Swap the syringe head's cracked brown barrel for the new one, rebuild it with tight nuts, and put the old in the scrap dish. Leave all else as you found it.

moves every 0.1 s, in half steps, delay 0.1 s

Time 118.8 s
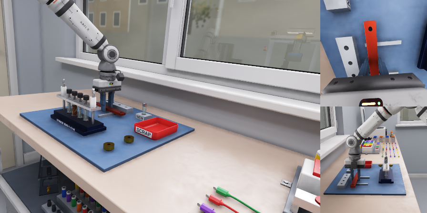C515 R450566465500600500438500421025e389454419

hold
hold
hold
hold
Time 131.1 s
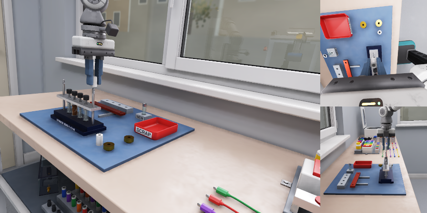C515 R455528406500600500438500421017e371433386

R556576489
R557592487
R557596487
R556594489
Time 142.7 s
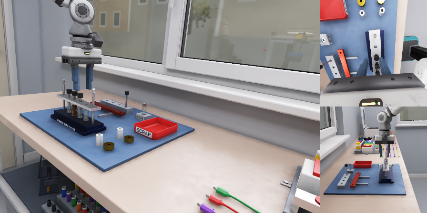C515 R440537418500600501438501421034e365431390

hold
hold
hold
hold
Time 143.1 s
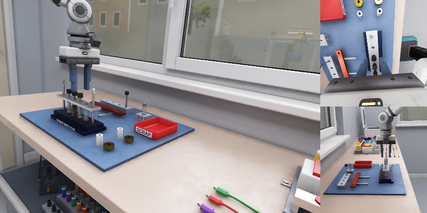C515 R440537417500600500438500421034e364431389

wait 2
R500524500
R501544498
R501544498
R500522500
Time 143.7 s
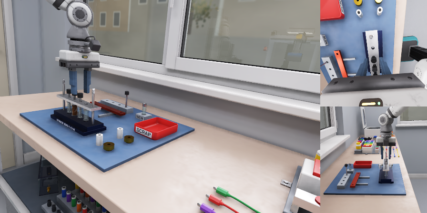C515 R440541417500600500438500421034e366431390

hold
hold
R500500500500500500478
hold
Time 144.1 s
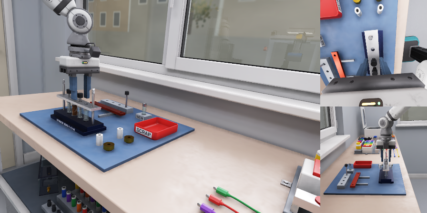C515 R440544417500600500438500421034e368432390

hold
hold
hold
hold
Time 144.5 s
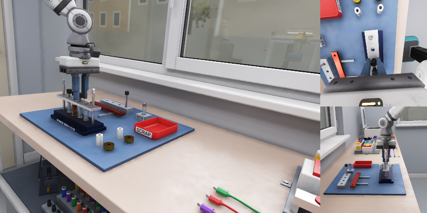C515 R440544417500600500438500421017e368432390

R500500500500500500494
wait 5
R500478500
R498456499
R498440499
R498436499
R500436500
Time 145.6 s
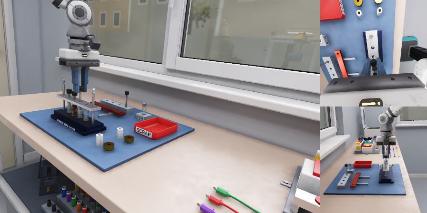C515 R440537417500600500438500421017e364431389

R502438505
R512458535
R525482569
R535508596
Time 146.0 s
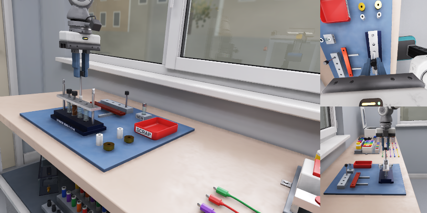C515 R440525419500600500438500421017e361429388

R539522605
R540528607
R539530609
R539528609
